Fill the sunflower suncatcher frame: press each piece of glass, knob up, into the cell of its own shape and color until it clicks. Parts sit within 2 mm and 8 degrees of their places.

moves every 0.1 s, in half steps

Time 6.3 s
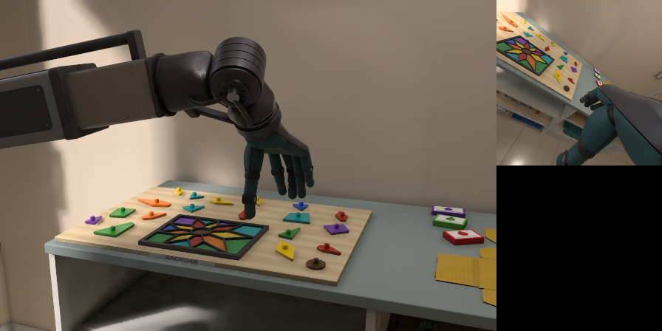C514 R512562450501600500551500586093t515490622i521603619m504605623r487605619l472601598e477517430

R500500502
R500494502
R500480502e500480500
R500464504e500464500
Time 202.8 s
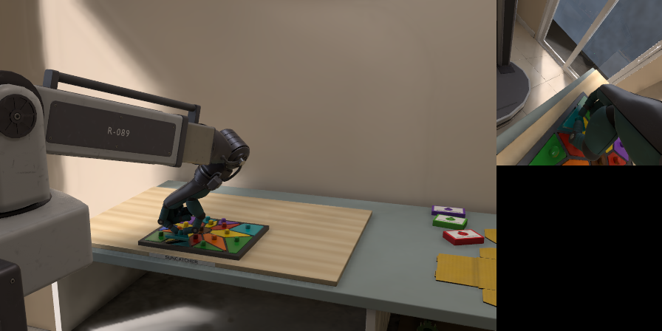C514 R465612540501600501401501515000t518535604i519558604m507533576r492530569l483531561e479556519

R502514500
R500514500
R500514500
R502512500
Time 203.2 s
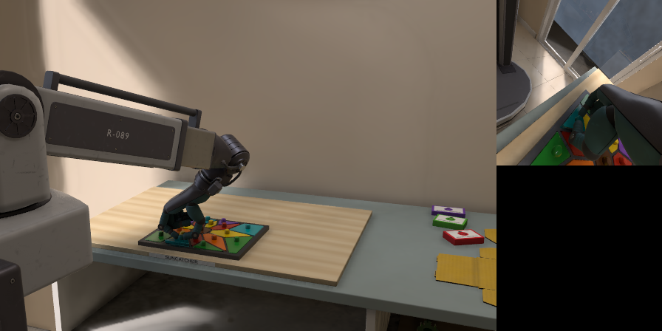C514 R465615540501600500401501514000t518535604i519558604m507533576r492530569l483531561e479559520

R502514500
R502516502t499501499i501496497r499500498
R502518502
R502524502
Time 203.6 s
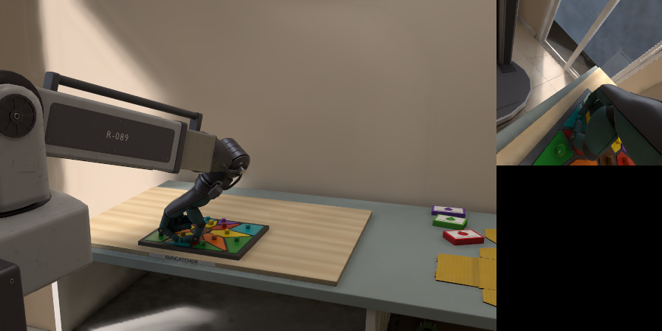C514 R465617540500600500401500514000t518536603i519558602m507533576r492530569l483531561e479560520

Rt500502500i500497500
R500520500
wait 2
R500508502
R500498502
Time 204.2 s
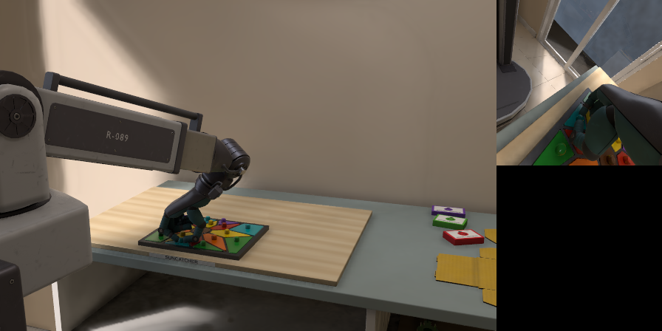C514 R465617540501600500401501514000t518537603i519559602m507533576r492530569l483531561e479560520

R500492500
R500488500
R500488500
hold
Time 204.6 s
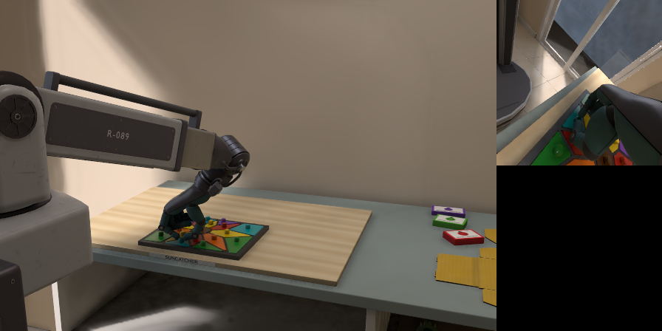C514 R465615540501600500401501514000t518536604i519557603m507533576r492530569l483531561e479558520

Rt500504498i500497499
hold
R500500502t500503498
R500490502t500501499i500499499r500500499
R500474502t500499500i500501500r500500501l500500501
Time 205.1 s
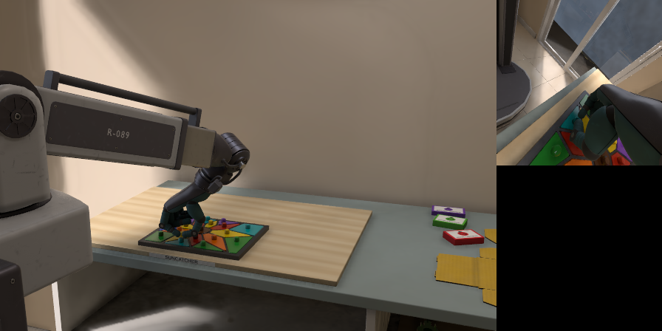C514 R465613540501600500401501514000t518538603i520555602m507533576r492530569l483531561e479558520

R502456500t500497500i499504501m500500502r500500502l500500502
R502444498t500494501i499507502m500500505r500500504l500501505
R500430496t500492500i499510502m500501506r499501506l500501506
R497420494t499490501i498511502m500501505r499501506l500501506
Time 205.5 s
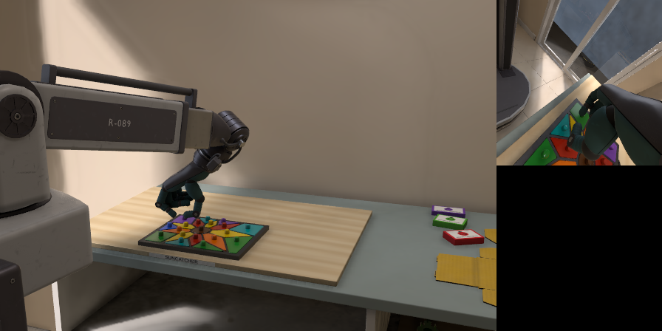C514 R465600539501600500401501514004t518530604i518564604m507534581r491530575l482531566e478547519

R497424490t499490502i498511501r500501503
R497434488t499491502i499509500m500501503r500501502
R497448490t499495500i499506500m500501503l500501502
R497464494t500498499
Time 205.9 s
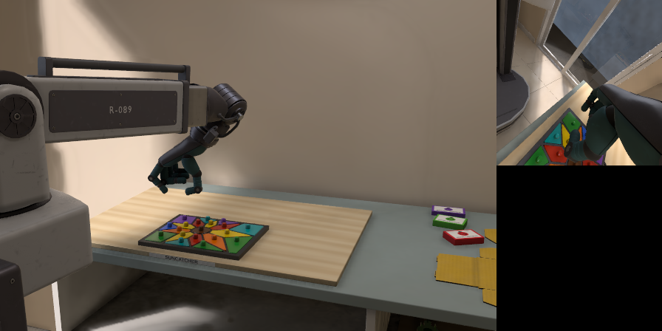C514 R464586537501600500401501514019t516520605i517575605m507535585r491531578l482532569e477535516

R500482496m500502502
hold
hold
hold
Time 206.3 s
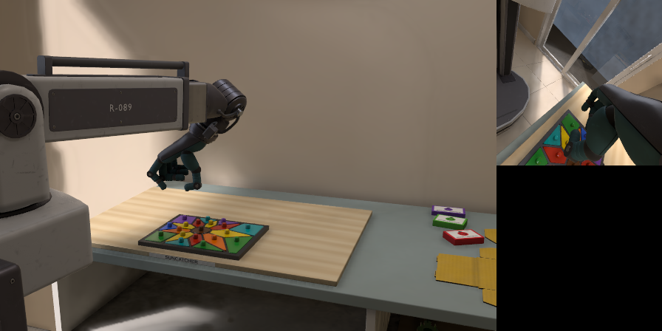C514 R464585536501600500401501514020t517521605i517575605m507536586r491531578l482532570e477534516

hold
hold
hold
hold
